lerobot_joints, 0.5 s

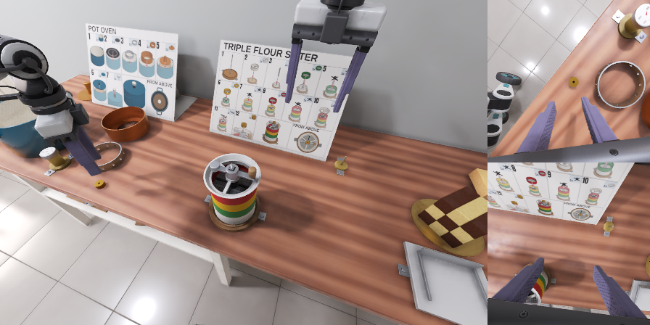R joints 116 20 -101 66 -67 98 -116, 540 -131 1063, 0 0 -100, -32 -95 0, 93. L joints 116 61 -122 89 -79 83 -36, 477 415 903, -3 4 -100, 86 50 0, 48. Torso joints 319. Base. Camera 149 4 1287, 67 3 -74, 4 -100 0
{"right_j1.pos": 115.9, "right_j2.pos": 20.1, "right_j3.pos": -100.9, "right_j4.pos": 66.1, "right_j5.pos": -66.9, "right_j6.pos": 98.3, "right_j7.pos": -116.0, "right_grip.pos": 72, "left_j1.pos": 115.6, "left_j2.pos": 60.8, "left_j3.pos": -122.4, "left_j4.pos": 88.8, "left_j5.pos": -79.2, "left_j6.pos": 83.3, "left_j7.pos": -36.1, "left_grip.pos": 38, "t1.pos": 319.3, "forward.pos": 0.0, "left.pos": 0.0, "turn_left.pos": 0.0}

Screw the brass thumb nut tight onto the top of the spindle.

{"right_j1.pos": 116.0, "right_j2.pos": 20.1, "right_j3.pos": -100.9, "right_j4.pos": 66.1, "right_j5.pos": -66.9, "right_j6.pos": 98.3, "right_j7.pos": -116.1, "right_grip.pos": 72, "left_j1.pos": 110.8, "left_j2.pos": 65.3, "left_j3.pos": -123.4, "left_j4.pos": 85.8, "left_j5.pos": -80.5, "left_j6.pos": 76.7, "left_j7.pos": -30.3, "left_grip.pos": 38, "t1.pos": 319.4, "forward.pos": 0.0, "left.pos": 0.0, "turn_left.pos": 0.0}
